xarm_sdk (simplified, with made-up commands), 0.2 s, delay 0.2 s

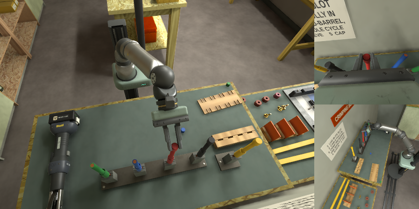R 810 133 1420, 85 0 -53, 0 -100 0, 22. Base. Camera 958 38 1938, -51 12 -85, 21 98 1
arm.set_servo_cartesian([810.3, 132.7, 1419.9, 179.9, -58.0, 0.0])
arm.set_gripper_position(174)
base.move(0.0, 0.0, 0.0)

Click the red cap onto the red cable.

arm.set_servo_cartesian([810.5, 132.1, 1404.4, 179.9, -58.0, 0.1])
arm.set_gripper_position(129)
